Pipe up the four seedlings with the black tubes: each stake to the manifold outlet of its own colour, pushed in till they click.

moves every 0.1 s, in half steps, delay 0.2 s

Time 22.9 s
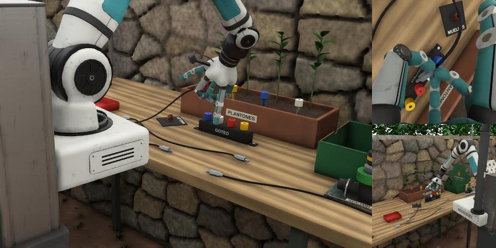C519 R520584570461581543577503564006t500489631i594470643m505507631r494512631l404469643e485469485

R488532548516500524500i497501501
R490526526508500512500
R494512508504500506500
R496504500502500502500
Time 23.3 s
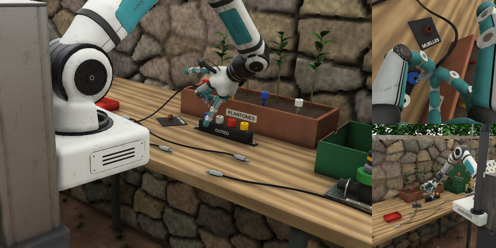C519 R518588584444562555575511565006t500489631i591471644m505507631r494512631l404469643e497482495

hold
hold
hold
hold
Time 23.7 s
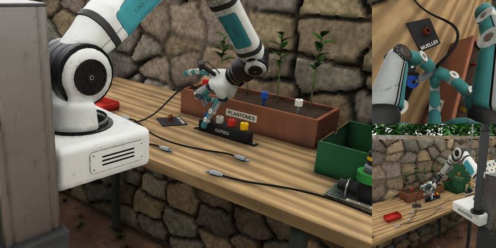C519 R517589585443561555575511565006t500489631i590471645m505507631r494512631l404469643e498484496

hold
R500498496
hold
hold
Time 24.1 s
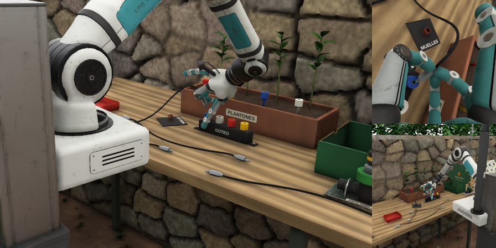C519 R517589585443561555575511565006t500489631i590471645m505507631r494512631l404469643e498484497

R502506496
R504512496t500511492i499500500m495492493r506490493
R504514498t500510493m495493494r505491494
R502514498t500509493m496494494
